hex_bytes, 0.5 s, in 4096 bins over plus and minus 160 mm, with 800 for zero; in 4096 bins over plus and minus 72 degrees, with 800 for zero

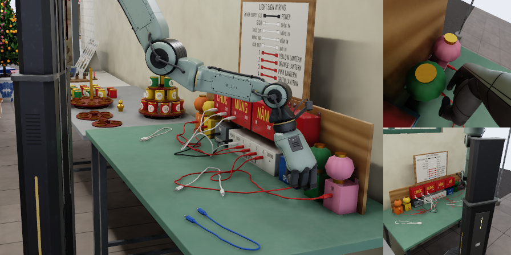R 314 492 1403, 7 90 44, 35 39 -85, 9, tips 22 36 129, 23 77 130, 8 52 89, -13 48 79. Base. Camera 546, 0 23 97, 100 -2 0

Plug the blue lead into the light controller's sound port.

42A7E965D7F671E568EAC80080080080080080080080080080080080C800800800
